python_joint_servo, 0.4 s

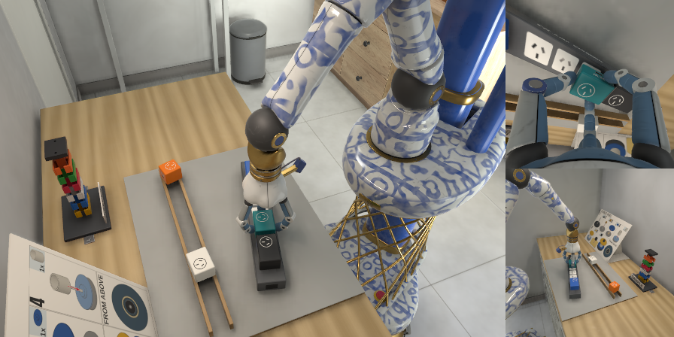R joints 12 26 0 113 0 40 -62, 472 -83 80, 0 0 -100, 64 77 1, 47, tips 0 -30 146, 28 16 146, -27 15 146. Torso joints 507. Base. Camera 870 264 768, -51 -49 -71, -69 72 0
arm.servo_j([0.202, 0.459, 0.000, 1.976, 0.007, 0.704, -1.089])
arm.gripper.move(0.047)
arm.move_thumb(0.000, -0.030, 0.146)
arm.move_index(0.028, 0.016, 0.146)
arm.move_middle(-0.027, 0.015, 0.146)
torso.move(0.507)
base.move(0.000, 0.000, 0.000)

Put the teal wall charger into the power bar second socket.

arm.servo_j([0.203, 0.459, 0.001, 1.976, 0.008, 0.703, -1.090])
arm.gripper.move(0.045)
